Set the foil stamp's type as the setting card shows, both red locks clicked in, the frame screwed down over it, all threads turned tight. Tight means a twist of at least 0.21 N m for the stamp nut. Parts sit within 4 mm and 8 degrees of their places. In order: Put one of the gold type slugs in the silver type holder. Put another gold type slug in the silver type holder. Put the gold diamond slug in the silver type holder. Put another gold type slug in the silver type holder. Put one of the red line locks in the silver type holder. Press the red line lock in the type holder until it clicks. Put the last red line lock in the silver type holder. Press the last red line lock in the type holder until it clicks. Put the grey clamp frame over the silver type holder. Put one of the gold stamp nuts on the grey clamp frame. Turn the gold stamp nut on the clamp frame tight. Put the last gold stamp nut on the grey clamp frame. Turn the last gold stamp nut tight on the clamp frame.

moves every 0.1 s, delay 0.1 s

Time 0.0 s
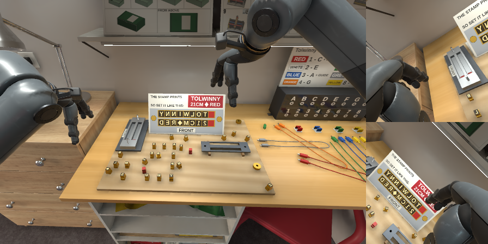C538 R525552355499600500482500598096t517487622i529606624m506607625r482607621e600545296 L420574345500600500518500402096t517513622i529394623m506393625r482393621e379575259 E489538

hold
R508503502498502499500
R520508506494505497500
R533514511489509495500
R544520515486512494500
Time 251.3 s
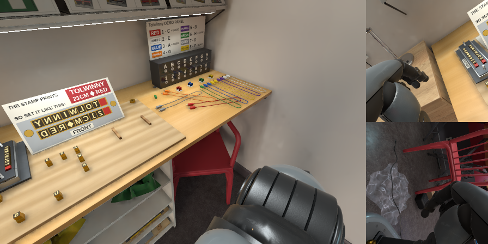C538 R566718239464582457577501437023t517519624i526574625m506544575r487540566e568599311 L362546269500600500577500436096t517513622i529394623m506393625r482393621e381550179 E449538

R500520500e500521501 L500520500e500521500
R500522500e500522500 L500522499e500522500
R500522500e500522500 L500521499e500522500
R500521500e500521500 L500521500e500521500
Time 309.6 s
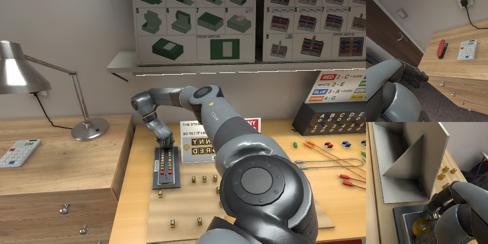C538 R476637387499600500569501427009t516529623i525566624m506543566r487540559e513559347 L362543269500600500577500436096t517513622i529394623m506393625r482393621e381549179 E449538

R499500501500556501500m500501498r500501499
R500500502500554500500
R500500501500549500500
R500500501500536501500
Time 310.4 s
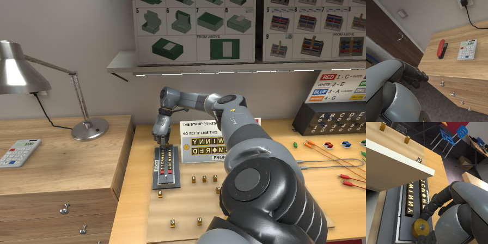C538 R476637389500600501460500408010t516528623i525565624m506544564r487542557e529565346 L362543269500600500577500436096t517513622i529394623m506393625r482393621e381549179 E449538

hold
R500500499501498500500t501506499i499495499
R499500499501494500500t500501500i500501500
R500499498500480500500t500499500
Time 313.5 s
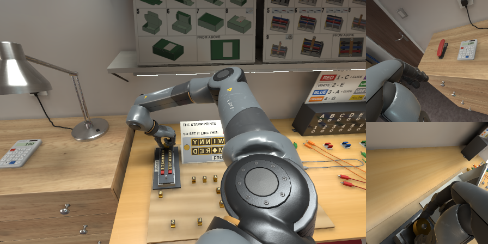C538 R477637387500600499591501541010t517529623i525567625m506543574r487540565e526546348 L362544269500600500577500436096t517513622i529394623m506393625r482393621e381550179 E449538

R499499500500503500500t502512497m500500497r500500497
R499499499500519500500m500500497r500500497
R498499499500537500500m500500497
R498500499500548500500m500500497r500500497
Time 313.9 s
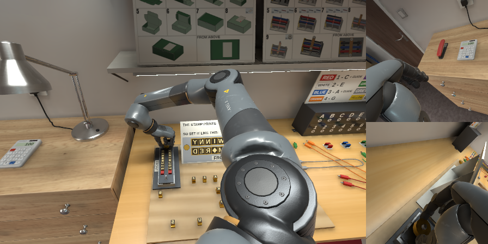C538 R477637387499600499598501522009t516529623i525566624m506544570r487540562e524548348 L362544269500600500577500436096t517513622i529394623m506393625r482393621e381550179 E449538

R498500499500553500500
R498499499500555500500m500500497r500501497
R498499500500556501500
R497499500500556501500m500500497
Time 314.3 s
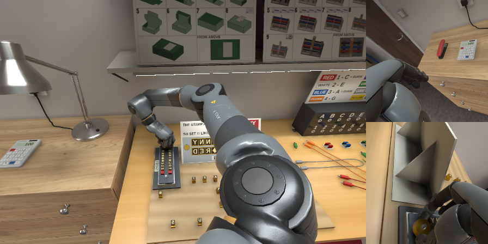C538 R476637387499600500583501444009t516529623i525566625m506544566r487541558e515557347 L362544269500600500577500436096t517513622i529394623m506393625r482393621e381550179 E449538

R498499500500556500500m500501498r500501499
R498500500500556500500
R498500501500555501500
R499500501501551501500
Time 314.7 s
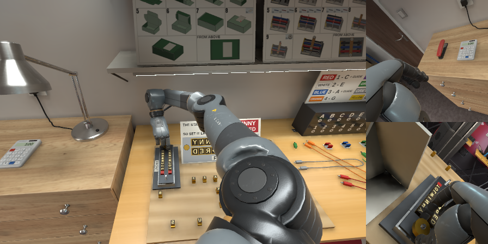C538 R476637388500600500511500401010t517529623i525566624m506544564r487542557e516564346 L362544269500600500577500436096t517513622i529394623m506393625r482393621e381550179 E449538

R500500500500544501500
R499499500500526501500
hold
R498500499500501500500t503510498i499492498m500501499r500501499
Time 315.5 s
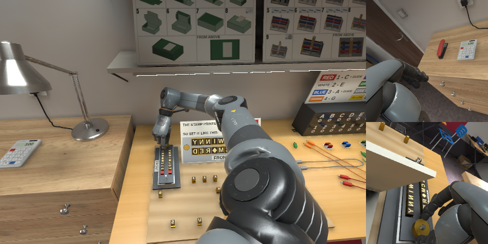C538 R476637389500600501459500409011t516528623i525565624m506545563r486543556e530565346 L362544269500600500577500436096t517513622i529394623m506393625r482393621e381550179 E449538

R499499499500493500500t500499500i500501500
R499499499501479500500t500499500i500501500
R499498498501464500500t500498500i500502500
R500497498501453499500t500498500i500503500
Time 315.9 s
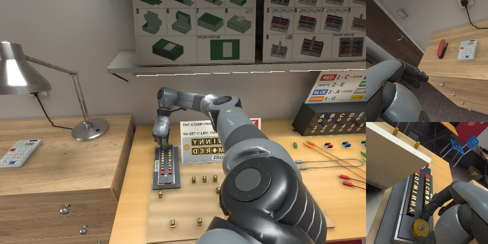C538 R476637388499600501479501402014t516525623i525566624m506545563r486543556e526565346 L362544269500600500577500436096t517513622i529394623m506393625r482393621e381550179 E449538

R500497498500446499500t500495500i500505500m500499502r500499502
R501498498500443499500m500499505r500498506
R503499499501442499500m500500506r500497507 L501500500
R505499500501442499500m500500506r500498506e502476503
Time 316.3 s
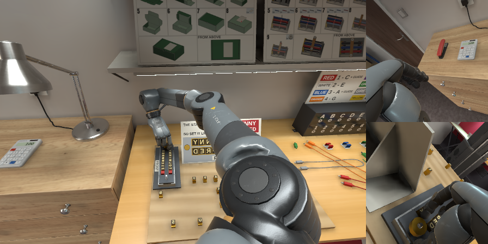C538 R476636387498600500556501417020t516521623i526571624m506544566r487541560e515562347 L362544269500600500577500436096t517513622i529394623m506393625r482393621e381550179 E449538

R504499500500442499500m500500506r500500505
R504499500500443498500m500499505
R502500500501444499500m500499504
R502501500500448499500t501500500r500500501
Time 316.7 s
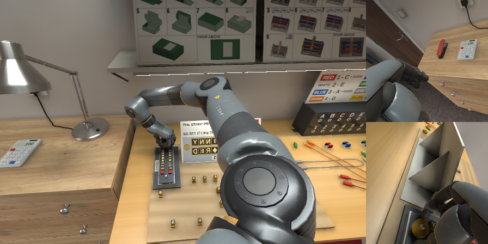C538 R477636387499600500599501489021t516520623i526572624m506544573r487540566e518553348 L362544269500600500577500436096t517513622i529394623m506393625r482393621e381550180 E449538

R502502500500456499500m500500501
R501501500500474500500
hold
R500500500500499500500 L499500500
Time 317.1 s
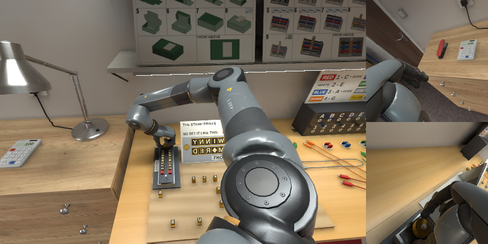C538 R477637387499600499591501541021t517520623i526572624m506544575r487540566e525546348 L362543269500600500577500436096t517513622i529394623m506393625r482393621e381550180 E449538

hold
Rt500502500i500499500
Rt500505500i500497500
hold
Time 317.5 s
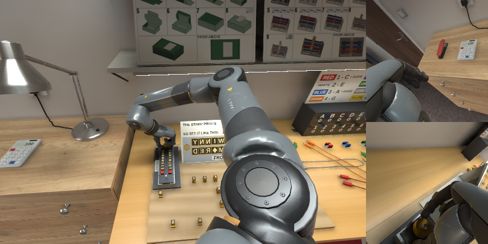C538 R477637387499600499591501542020t517521623i526571624m506544575r487540566e526546348 L362544269500600500577500436096t517513622i529394623m506393625r482393621e381550179 E449538

R500500500t500504500i500497500
Rt500504500i500497500
hold
Rt500504500i500502500
hold
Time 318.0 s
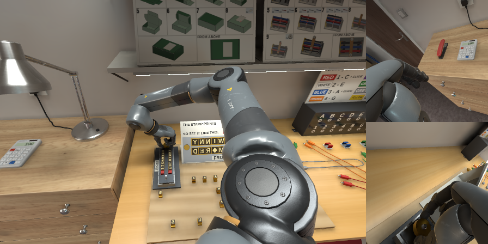C538 R477637387499600499591501541013t517527623i525568625m506544575r487540566e526546348 L362544269500600500577500436096t517513622i529394623m506393625r482393621e381550179 E449538

R500500500500503500500t500499500i500501500
R500500500500519500500t500503499i500495499m500500499
R499500500500537500500t500508498i499490498m500500497r500500497
R498500500500548500500t501512497i499487497
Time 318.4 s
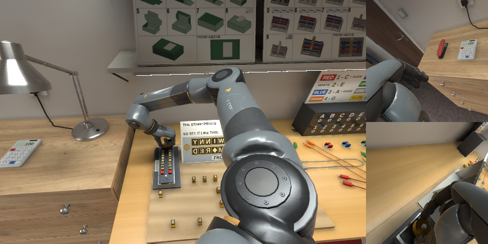C538 R477637387499600499595501530012t517527623i526569624m506544575r487540566e524547348 L362543269500600500577500436096t517513622i529394623m506393625r482393621e381550180 E449538

R497500500500554500500m500500497r500500497
R497500500500556500500t503511497m500500497r500500497
R498500500500556500500m500500497r500500497
R498500500500555501500i499488497m500500497r500500497
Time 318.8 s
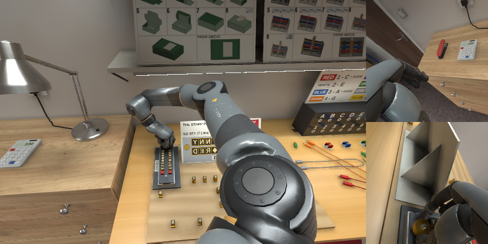C538 R476637387499600500588500453009t516530623i525567624m506544571r487540563e515556347 L362544269500600500577500436096t517513622i529394623m506393625r482393621e381549179 E449538

R498500501500555501500m500500497r500500497
R499500501500556500500
R499501501500555500500t501511497m500500497r500501497
R499501501500551501500
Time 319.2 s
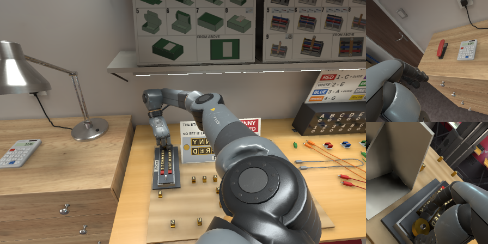C538 R476637388500600500522500403010t517528623i525566624m506544567r487540559e515564346 L362543269500600500577500436096t517513622i529394623m506393625r482393621e381550179 E449538

R499500501500544501500
R499500500500526501500t502513497i499490497m500501498r500501499
R499500499500509500500
hold
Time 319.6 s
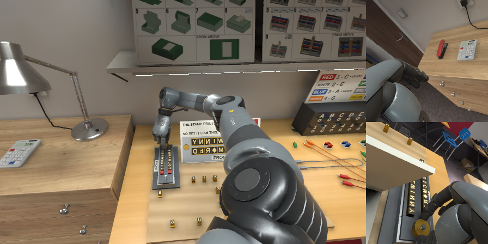C538 R476637389500600501461500408010t516528623i525566624m506544565r487542557e529565346 L362543269500600500577500436096t517513622i529394623m506393625r482393621e380550179 E449538

hold
R499500499501498501500t502510498i500493498
R499500499501494501500t501504499i500498499
R499499499500480500500t499500500i500501500
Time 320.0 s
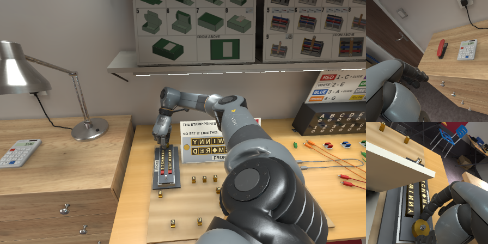C538 R476637389500600501460501408011t516527623i525565624m506545564r487542557e530565346 L362543269500600500577500436096t517513622i529394623m506393625r482393621e381550179 E449538

R498498498500464499500t499499500i500501500
R498498498501452499500t499498500i500502500
R500498498501445500500t500498500i500503500
R502497498500443499500t500497500i500504500
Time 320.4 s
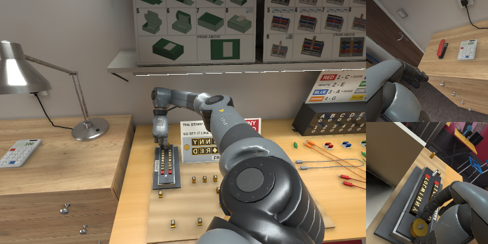C538 R476636388499600501506501400014t516526624i525567624m506545564r487542557e519565346 L362544269500600500577500436096t517513622i529394623m506393625r482393621e381549179 E449538

R503498498500442498500
R504499500500442499500t500498500e500476502 L502499501
R505499500500443499500t501497500m500499504r500499504e507475504
R504499500501443499500m500500506r500499505 L500500500
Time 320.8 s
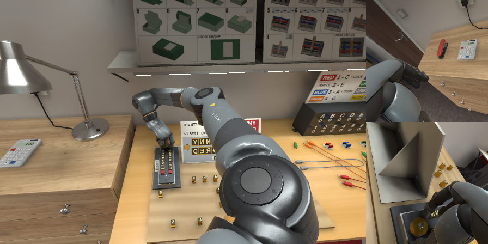C538 R476636387498600500580502440018t516523623i526571624m506545564r487542557e514558347 L362544269500600500577500436096t517513622i529394623m506393625r482393621e381549180 E449538

R502500500501444499500m500500506r500499505 L500500498
R501501500500448499500i500501501m500500506r500499505
R501502500500456499500m500499505r500499505
R501501500500474500500
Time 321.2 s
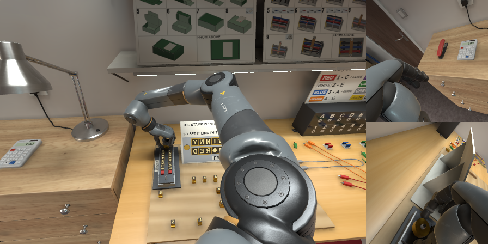C538 R477636387499600499598501519021t517521623i526571624m506544571r487541562e522548348 L362544269500600500577500436096t517513622i529394623m506393625r482393621e381550179 E449538

Rm500500502 L500500501
Rr500500501
hold
Rt500503500i499496500
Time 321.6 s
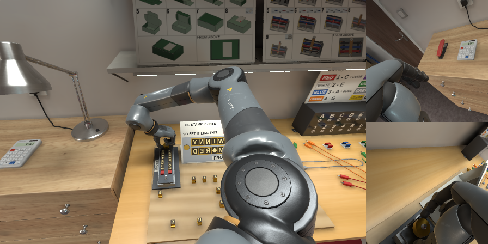C538 R477637387499600499591501541021t517521623i526572625m506544574r487540566e526546348 L362544269500600500577500436096t517513622i529394623m506393625r482393621e381550179 E449538

Rt500505500i499494500
R501500500i499494500
Rt500504500i500498499
Rt500504500i500499499
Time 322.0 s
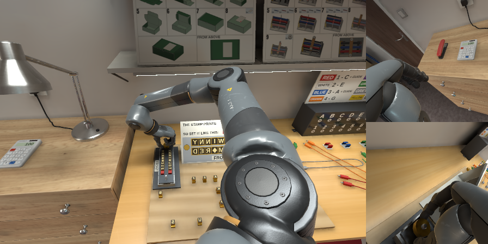C538 R477637387499600499591501541015t517525623i525568626m506544574r487540566e526546348 L362544269500600500577500436096t517513622i529394623m506393625r482393621e381550180 E449538

Rt500504500
Rt500504500
Rt501502499i500496499
Rt501507498i499490498m500500497r500500498
Rt501511497i499486496r500500497
R500500500500503500500m500500497
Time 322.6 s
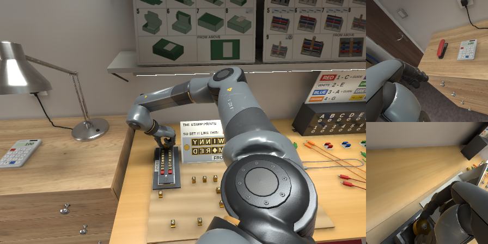C538 R477637387499600499591501541011t517528623i525567625m506544574r487540566e526546348 L362544269500600500577500436096t517513622i529394623m506393625r482393621e381550179 E449538

R499499499500518500500t501512497m500500497r500500497
R498499499500536500500t502512497m500500497r500500497
R498500499500548500500i499488497m500500497
R498500499500554500500t503511497m500500497r500500497
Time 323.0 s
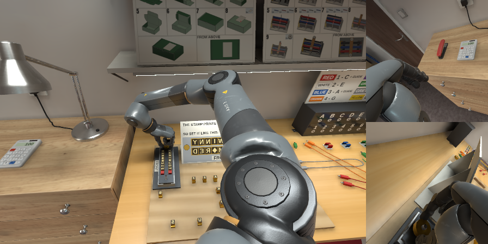C538 R477637387499600499599501514010t515529623i525566624m506544570r487540562e521549348 L362544269500600500577500436096t517513622i529394623m506393625r482393621e381550179 E449538

R498499499500556500500
R498499499500556500500m500500497r500501497
R498500500500555500500
R498500500500555501500
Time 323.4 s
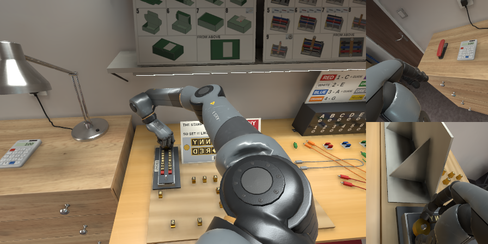C538 R476637387499600500576501435010t517529623i525566625m506544566r487540559e514559347 L362544269500600500577500436096t517513622i529394623m506393625r482393621e381550179 E449538

R498500500500556501500m500501498r500501499
R498500501500555501500
R498500501500551501500
R499500501500544500500t501513497r500501499
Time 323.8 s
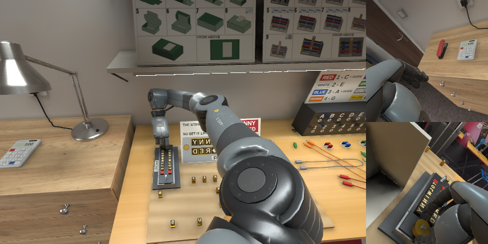C538 R476637388500600501502501400011t517528623i525565625m506545564r487542557e519565346 L362544269500600500577500436096t517513622i529394623m506393625r482393621e381550179 E449538

R499499500500526500500
R498499500500509501500
R498500500
hold
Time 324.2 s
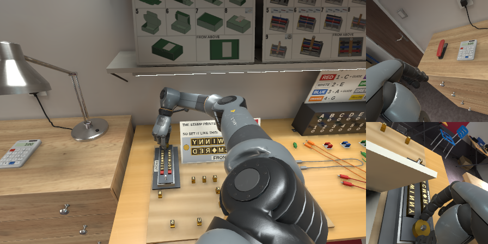C538 R476637389500600500460500408011t516527623i525565625m506545564r486543556e529565346 L362543269500600500577500436096t517513622i529394623m506393625r482393621e380550179 E449538

Rt502510498i499492498
R498500500501498500500t501503499i500497499
R498500499501494500500t500499500i500501500
R498499499500480500500i500501500
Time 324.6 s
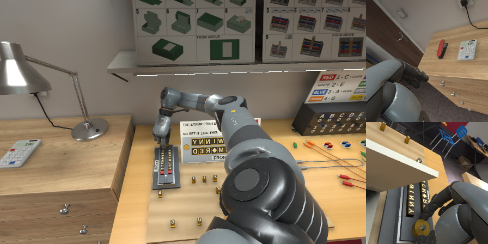C538 R476637389499600501460501408011t516527623i525565625m506545563r486543556e530565346 L362543269500600500577500436096t517513622i529394623m506393625r482393621e381550179 E449538

R499498499500464499500t499499500i500502500
R500497498501452499500t500498500i500503500
R501497498501446499500t500495500i500505500m500500502r500499502
R503498498500443499500m500499505r500499505
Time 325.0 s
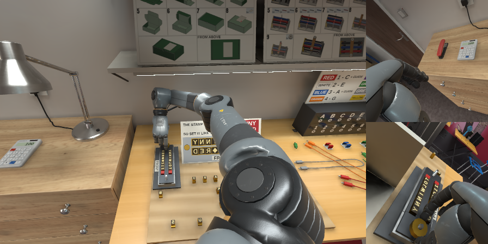C538 R476637388498600501507501400015t516525624i525568625m506545563r486543556e519565346 L362544269500600500577500436096t517513622i529394623m506393625r482393621e381550179 E449538

R504498499500443499500m500498507r500497506
R504499500500443499500t501499500i500501500m500499507r500498506
R503499500501442498500m500500506r500499505
R503500500501442499500r500500504e511475504
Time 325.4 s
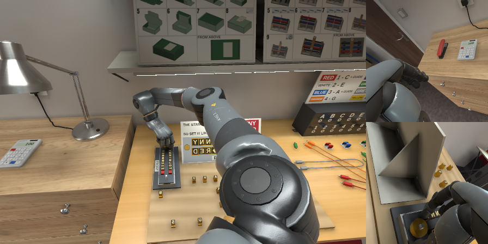C538 R476636387498600500579502439020t516521624i526572625m506543570r487540563e515558347 L362544269500600500577500436096t517513622i529394623m506393625r482393621e381550179 E449538

R502500500500443499500
R503501500500448499500m500500501
R502502500500456499500m500500501
R502501500500474499500
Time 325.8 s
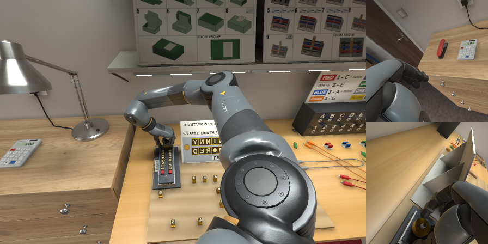C538 R477636387499600499598501519020t517521624i526572625m506544574r487540566e523548348 L362544269500600500577500436096t517513622i529394623m506393625r482393621e381550180 E449538

hold
hold
R499500501
R500500500500500500500
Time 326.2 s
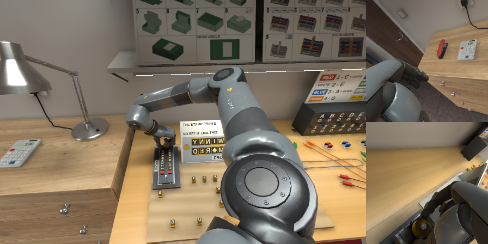C538 R477637387500600499591501541020t517521624i526572625m506544575r487540566e526546348 L362543269500600500577500436096t517513622i529394623m506393625r482393621e381549179 E449538

Rt500503500i500498500
Rt500505500i500496500
Ri500496500
Rt500504500i500496500
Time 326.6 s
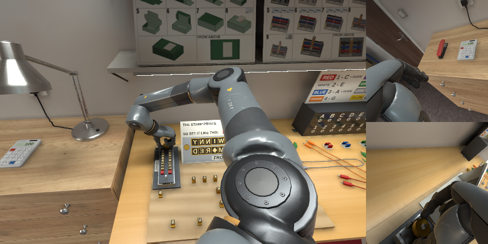C538 R477637387500600499591501541017t517523624i526570625m506544575r487540566e526546348 L362543269500600500577500436096t517513622i529394623m506393625r482393621e381550180 E449538

Rt500504500i500496500
Rt500504500i500501500
Rt500504500i500501500
Rt500502499i500495499
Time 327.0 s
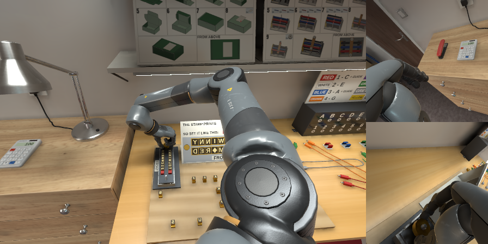C538 R477637387500600499591501541012t517527624i525568625m506544575r487540566e526546348 L362544269500600500577500436096t517513622i529394623m506393625r482393621e381550179 E449538

Rt500506498i499490498m500500498r500501498
Ri499491498m500500497r500500497
R499500500500503500500
R499499500500519500500t501507498m500500497r500500497
R498499499500537500500m500500497r500500497
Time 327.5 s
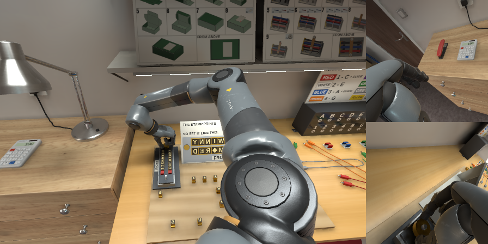C538 R477637387500600499593500536010t516528623i525566625m506544572r487540564e525546348 L362543269500600500577500436096t517513622i529394623m506393625r482393621e381550179 E449538

R497500499500548500500t502508498i499492498m500500497
R497500500500553500500t502509498i499490497m500500497r500500497
R498499500501556501500t502509498i499488497m500500497
R498499500501556501500t503510498i499487497m500500497r500501497
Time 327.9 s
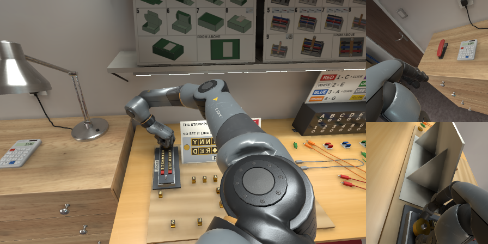C538 R476637387499600500593500463010t516529623i525567625m506544568r487540560e516554348 L362544269500600500577500436096t517513622i529394623m506393625r482393621e381549179 E449538

R498500500500555501500t503511497i499487496m500500497
R498500500500555501500t502511497m500500497r500501498
R498500501500556500500m500501498r500501499
R498500501500555500500
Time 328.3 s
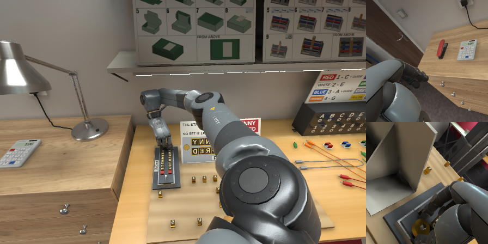C538 R476637387499600501533501406010t517528623i525566625m506544564r487541557e514563346 L362543269500600500577500436096t517513622i529394623m506393625r482393621e381549179 E449538

R499500501500551501500
R499500501500544501500
R499499501500527501500
hold
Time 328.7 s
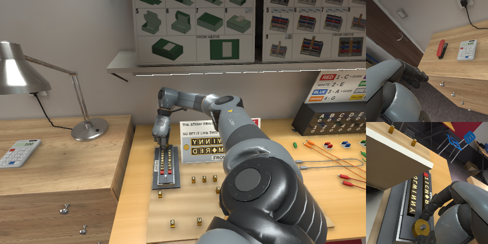C538 R476637389500600501463501407011t516528623i525565624m506545564r487542557e527565346 L362543269500600500577500436096t517513622i529394623m506393625r482393621e380550179 E449538

hold
hold
R499500499500498500500t501510498i499492498r500501499
R499499499500494500500t500503499i500497499r500501500
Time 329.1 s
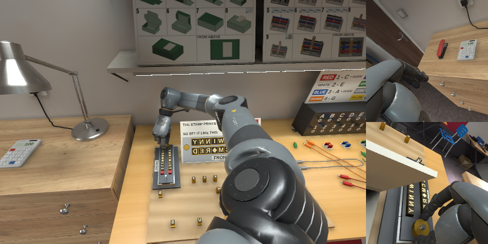C538 R476637389499600501460501408011t517528623i525565624m506545564r487542557e530565346 L362543269500600500577500436096t517513622i529394623m506393625r482393621e381550179 E449538

R498498499500480500500t500499500i500501500r500499500
R498498498500464500500t500499500i500501500r500499501
R499497498500452499500t500498500i500502500
R501497498501445499500t500498500i500502500
